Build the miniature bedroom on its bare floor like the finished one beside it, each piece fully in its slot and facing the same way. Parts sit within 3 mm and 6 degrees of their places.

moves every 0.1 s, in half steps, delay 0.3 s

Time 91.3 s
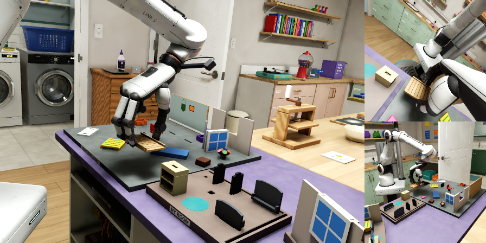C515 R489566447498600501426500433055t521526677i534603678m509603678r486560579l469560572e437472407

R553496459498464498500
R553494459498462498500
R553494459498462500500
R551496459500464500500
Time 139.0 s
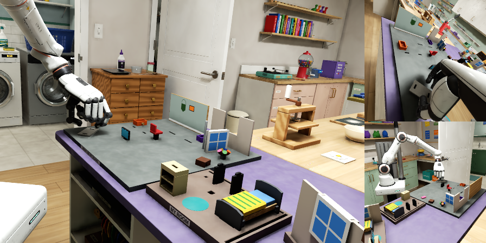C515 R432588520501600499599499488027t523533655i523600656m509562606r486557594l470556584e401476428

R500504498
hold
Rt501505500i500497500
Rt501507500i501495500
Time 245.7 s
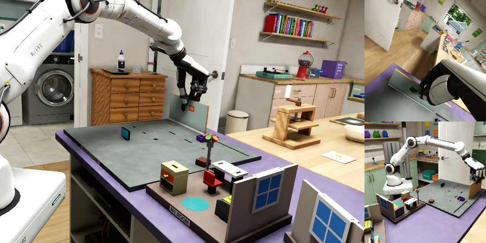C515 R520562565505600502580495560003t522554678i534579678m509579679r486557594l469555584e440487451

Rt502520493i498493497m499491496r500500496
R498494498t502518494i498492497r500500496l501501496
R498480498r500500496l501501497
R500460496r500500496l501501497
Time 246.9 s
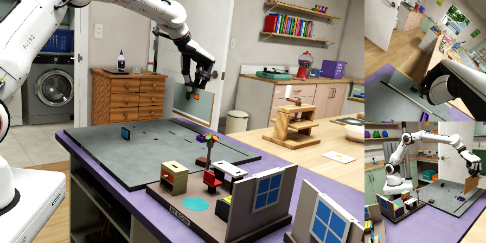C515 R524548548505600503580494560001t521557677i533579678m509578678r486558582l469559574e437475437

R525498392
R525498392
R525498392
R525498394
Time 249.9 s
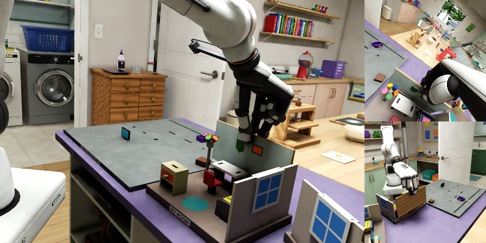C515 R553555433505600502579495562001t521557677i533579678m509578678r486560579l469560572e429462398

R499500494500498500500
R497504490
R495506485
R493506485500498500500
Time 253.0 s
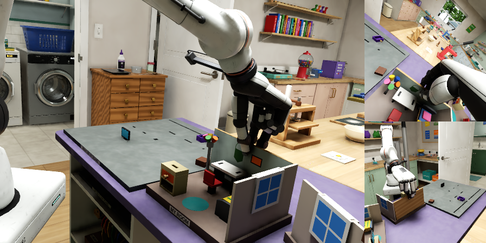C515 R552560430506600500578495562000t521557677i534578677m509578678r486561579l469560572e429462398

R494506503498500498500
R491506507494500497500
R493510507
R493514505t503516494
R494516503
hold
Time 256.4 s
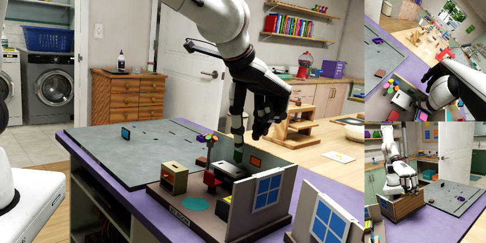C515 R551554431507600497578496562058t521514680i531625682m507562642r486557594l470555585e425461398

hold
hold
R498478502t500508501i499496501
R497458512498500498500t500515501i499490502
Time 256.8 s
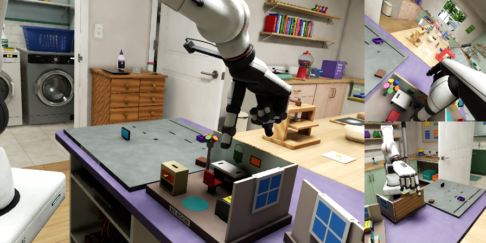C515 R551554431507600497578496562099t521485675i522648676m509562606r486557594l470555585e425461398

R492454541494502495500t500515501i500485502
R484466573492502495500t500512500i500486501
R480490590491502493500t500512500i500489500
R480512592489504493500t500513500i500490500
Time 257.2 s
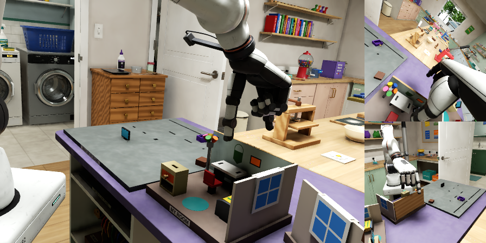C515 R551547434509600496579496562080t521498677i521638678m508562606r486557594l470555585e423461399

R478522596489504493500t500513500i500490500
R478522598491502493500t500511500i500490500
R480520596491502493500t500510500i500490500
R480522594491502491500t500508500i500489500
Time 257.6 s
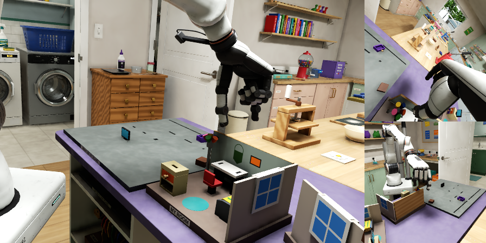C515 R547548455513598487580497560058t521513677i522623678m508562606r486557594l470555585e422461402

R480522594491504491500t500499500i500499500
R478524596491504493500t500506499i500493499m500500497r500501498l500501498
R480522596491502493500t500502500i500496500m501500500r499500500l500501500
R480522594491502493500t500503500i500494500m500500499r500500499l500500499
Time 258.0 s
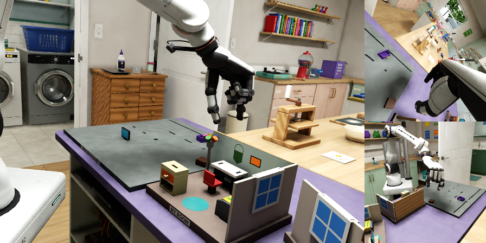C515 R543553475518596478581498558042t521523677i522611678m508562606r486557594l470555585e426462409

R480524594491504493500t501510499i501489499m500500497r500500497l500500497
R480524594489504493500t499500500i499500500m500500501r500500501l500499501
R480522596489502493500t500498500i500503500m500500502
R480522594491502493500r500500502
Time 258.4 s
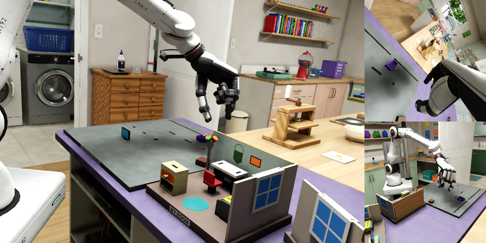C515 R540558496522593470583498556035t522527676i522605678m509562604r486557592l470556583e432467422

R480526590491502493500i500502500
R481532586491502493500
R485544571493500493500
R491552547494500495500
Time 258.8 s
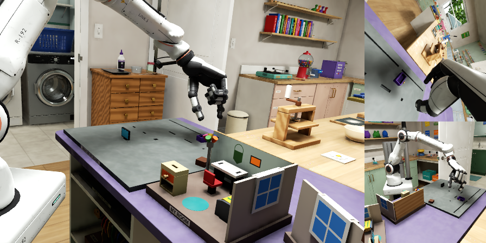C515 R536564517525589462585499553038t522525676i522608678m509562605r486557594l469555585e437476439

R495550526
R497538510
R498520500
R498510498
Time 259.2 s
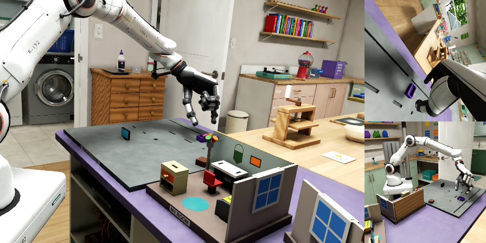C515 R534574529527586457585499553038t522525676i522608678m509562605r486557594l469555585e439485450

hold
hold
hold
hold
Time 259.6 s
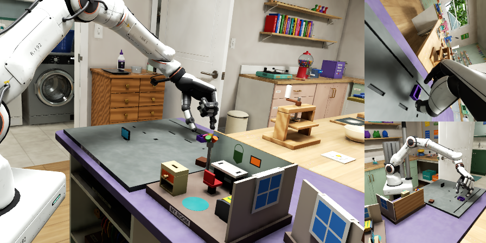C515 R534578529528586457585499553038t522525676i522608678m509562606r486557594l469555585e440486451

hold
hold
R500498496
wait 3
R498514498
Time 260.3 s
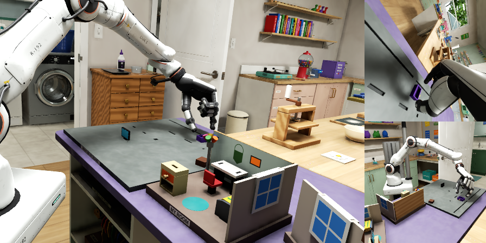C515 R534578529528586458585499553038t522525676i522608678m509562606r486557594l469555585e440486451

R498530498498502500500
R498538498
R498534500
R498520498
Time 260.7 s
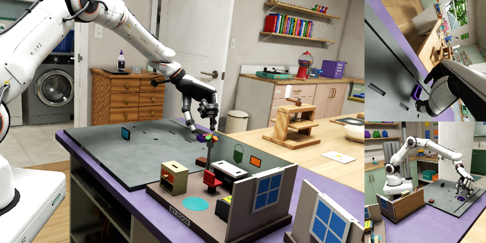C515 R534581529527586457585499552038t522525676i522608678m509562606r486557594l469555585e440487452

hold
hold
R498498498t500503500i500497500
Rt500506500i500495500
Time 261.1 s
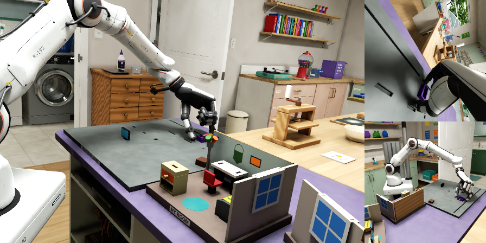C515 R534586529527586457585499552038t521525676i522608678m509562606r486557594l469555585e441489453

Ri500495500
Rt500505500i500495500
Rt500504500i499495500
Rt500504500i499495500
Ri500495500
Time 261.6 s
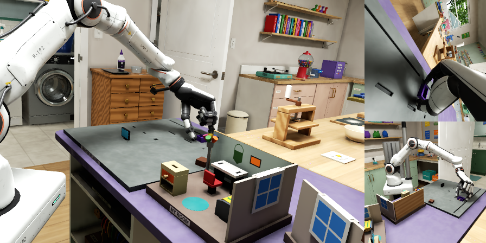C515 R534586529527586457585499552031t521530676i522603678m509562605r486557594l469555585e441489453

Rt500504500i500494500
Rt501502500i501496499l501500499
Rt501508499i501491498m500500497r500501497l501501497
Rt502514497i502486496m500499495r500500496l501501496
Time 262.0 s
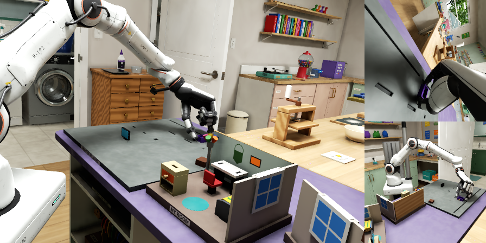C515 R534586529527586457585499552026t521533677i521599679m509562605r486557594l469555585e441489453

Rt502515497r500500496l501501496
R498496498t502516497i502485497m500500495r500500496l501501496
R498482498m500500495r500500496
R498468498r500501496l500501497
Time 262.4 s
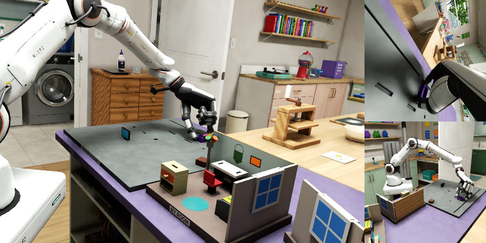C515 R534586529527586457585499552024t521534677i522597678m509561601r486557590l470556581e441489453

R500464500m500500496r500501496l500501497
R500470500i501485496m500500496r499501496l500501497
R498478498
R498484498m500501496r499501496l500501497
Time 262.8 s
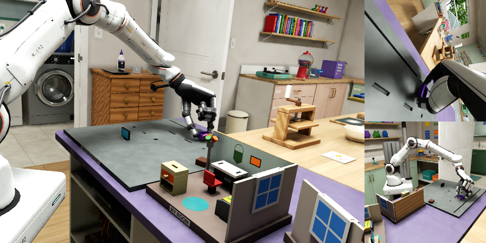C515 R534581529527586457585499552023t521534677i522597678m509561596r486558585l470558577e440487452

hold
hold
Ri502486497m500502498r500502499l500501499
hold
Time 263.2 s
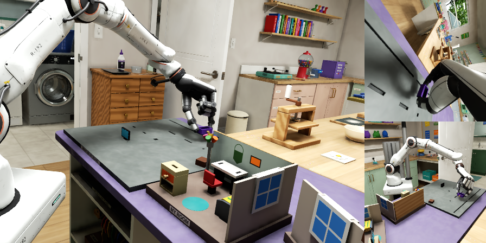C515 R534578529527586457585499552024t521534677i521597678m509562591r486559581l469559573e440487451

R498494498
R498476496
R501452494502502500500
R504422482506510503500
R507408469509518507500
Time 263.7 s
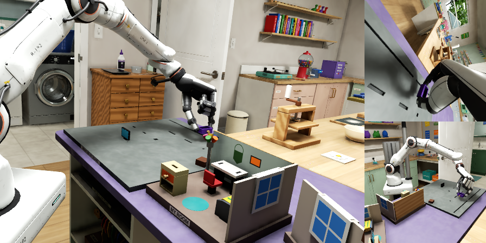C515 R534576529527586457585499552025t521534677i521597678m509564589r486560580l469560572e440486451

R509426455511526511500
R510456447513532511500
R512476443515534512500
R512480443515534512500
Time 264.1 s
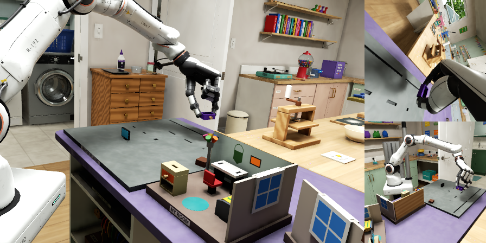C515 R535560523518590460591500542025t521534677i521597678m509564589r486560580l469560572e439481446

R507486452511528509500
R504490464510522505500
R503492470508518505500
R503492470506516505500
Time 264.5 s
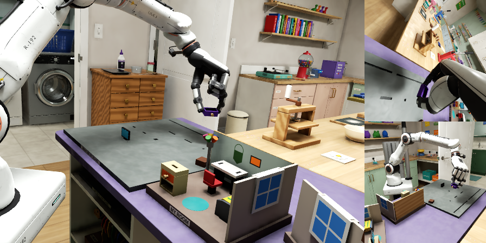C515 R536556512502595468598504519025t521534677i521597678m509564589r486560580l469560572e441479440

R503492470506518505500
R501490472508518505500
R503490470508516505500
R503490468508518505500
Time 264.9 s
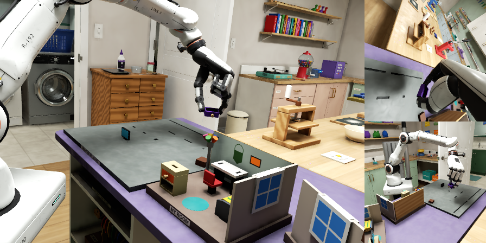C515 R537555506495596474600507506025t521534677i521597678m509564589r486560580l469560572e441477437

R501490470506518503500
R501490472506518503500
R501490472508518505500
R501490472508518505500
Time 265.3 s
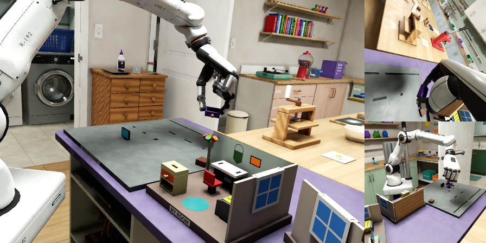C515 R537553501489597481599510493025t521534677i521597678m509564589r486560580l469560572e441476434

R499490472506518505500
R499490472506518505500
R499490472508518503500
R499492472508518503500t500516497r500501499
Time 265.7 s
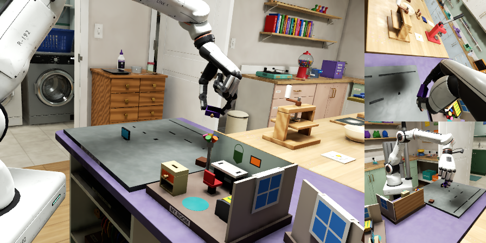C515 R537552494483598489597514478025t521534677i521597678m509564589r486560580l469560572e442474431

R499492472506518503500
R499492474506518505500
R499490472506518505500
R499490472506518505500
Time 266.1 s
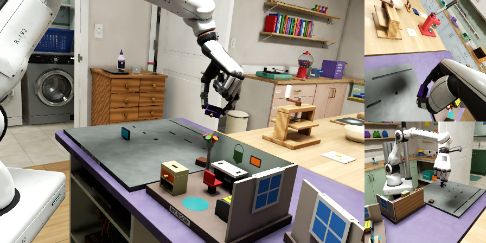C515 R537551490480598496593517468025t521535677i521597678m509564589r486561579l469560572e441473428

R497492474506518503500
R497494474506520503500
R497494474506520505500
R497494474506518505500
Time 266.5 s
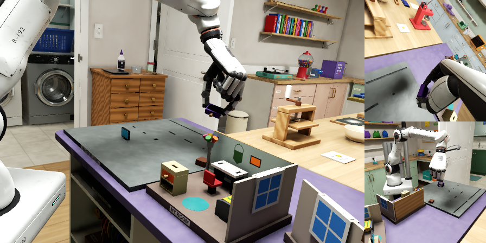C515 R537549485478597504587522456025t520535677i521597678m509564589r486561579l469560572e441472425

R497494474506518503500
R495494473506518503500
R495494475506518505500
R497496474506520505500
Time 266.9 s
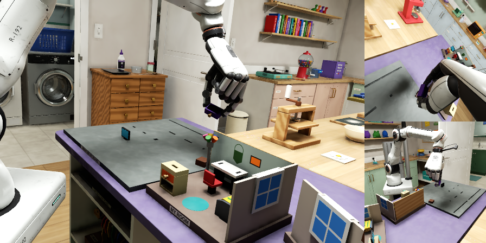C515 R537548480476596512579526445025t520535677i521597678m509564589r486561579l469560572e441470423

R497496474506518503500
R495496475506518503500
R495494475504518504500
R495496473504520504500
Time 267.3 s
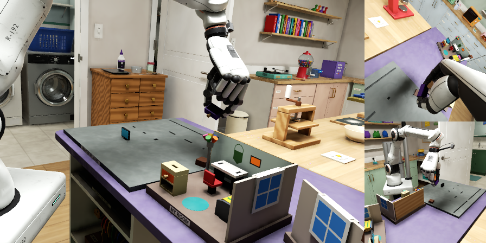C515 R536548475476595520570531436025t520535677i521597678m509564589r486561579l469560572e440469420

R493496467508526505500t502516496
R490496459510534505500
R489496455509536507500
R488496457509536507500
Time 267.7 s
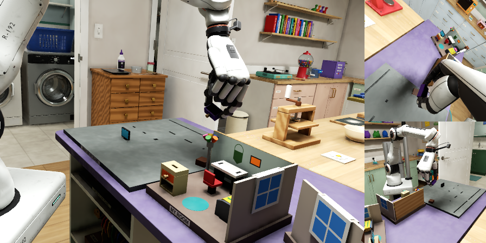C515 R535547470478593529557536426025t521535677i521597678m509564589r486561579l469560572e439468417

R490496459507534507500
R486498460507534507500
R486500460507534507500
R486500460507534507500
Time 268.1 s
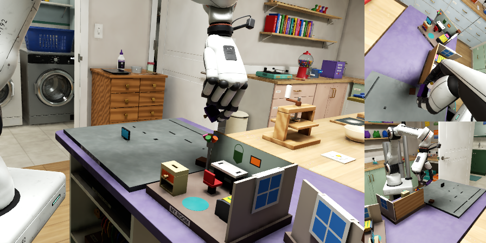C515 R533546461483590541534544417025t521535676i521597678m509564589r486561579l469560572e437466412

R488500463507534507500
R486498464505534509500
R484498464505534509500
R485500466505532507500
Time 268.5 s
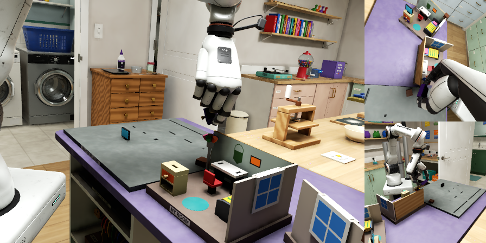C515 R531547454491586550509551414025t521535676i521597678m509564589r486561579l469560572e434465408

R485498466505532507500
R485498468505530507500
R483498470505530509500
R483498470505530509500
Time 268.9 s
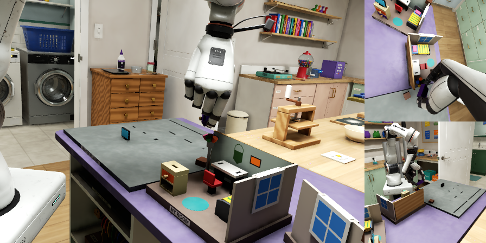C515 R529546447501583555484555418025t521535676i521597678m509564589r486561579l469560572e432463405

R485500474505526507500
R488500479504522504500
R490498485504516504500
R493498489502510504500
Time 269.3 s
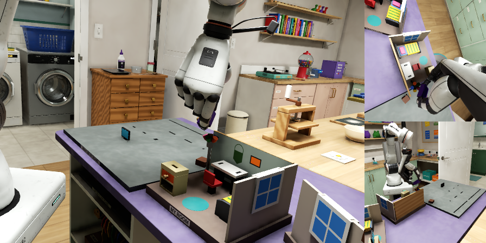C515 R526546441509581558464557426025t521535676i521597678m509564589r486561579l469560572e429462403

hold
R498500498
R498500498500500500500
hold
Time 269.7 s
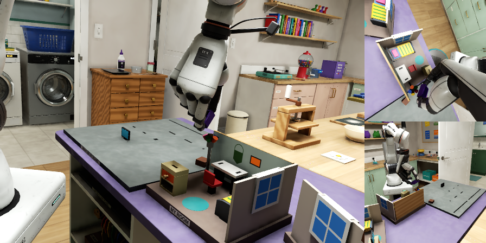C515 R525546439512580558456557431025t521535676i521597678m509564589r486561579l469560572e428462402

hold
R496498496500504500500
R495498491502508502500
R491498487504514504500
R488500483504520504500
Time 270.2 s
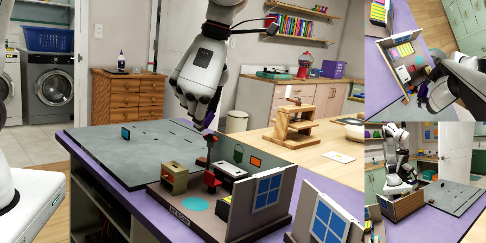C515 R525547439513580558455557431025t521535676i521597678m509564589r486561579l469560572e428462402

R484500478504526504500
R482500476505528507500
R480502476505530509500
R482502478505530509500
